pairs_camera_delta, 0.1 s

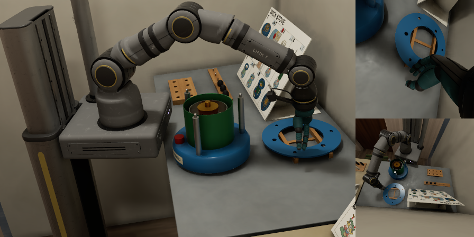R 331 73 1220, -7 100 -1, 43 4 90, 22, tips 12 22 104, 20 56 105, 6 57 105. Base. Camera 734, -10 -88 -46

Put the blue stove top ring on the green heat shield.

position x=+8 y=-16 z=+33 rotation rx=+9.7 ry=-7.7 rz=-4.8 thumb thumb_x=+0 thumb_y=+0 thumb_z=+0 index index_x=+0 index_y=+0 index_z=+0 middle middle_x=+0 middle_y=+0 middle_z=+0 | base forward=+0 left=+0 turn_left=+0.0
